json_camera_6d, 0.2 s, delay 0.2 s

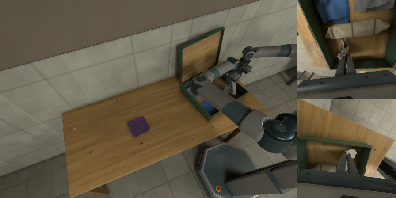R 718 -154 1300, 3 66 75, 52 62 -58, 9. L 653 -119 1281, 32 49 81, -50 -64 59, 6. Base. Camera 1168, -4 -54 -84
{"right": {"position": [0.718, -0.154, 1.300], "rotation": [0.852, -0.411, 0.326, 0.523, 0.624, -0.580], "gripper": 0.009}, "left": {"position": [0.653, -0.119, 1.281], "rotation": [-0.803, 0.595, -0.040, -0.500, -0.635, 0.588], "gripper": 0.006}, "base": [0.000, 0.000, 0.000]}

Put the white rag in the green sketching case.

{"right": {"position": [0.697, -0.170, 1.343], "rotation": [0.852, -0.409, 0.326, 0.522, 0.618, -0.588], "gripper": 0.007}, "left": {"position": [0.631, -0.135, 1.324], "rotation": [-0.799, 0.599, -0.044, -0.505, -0.630, 0.589], "gripper": 0.004}, "base": [0.000, 0.000, 0.000]}
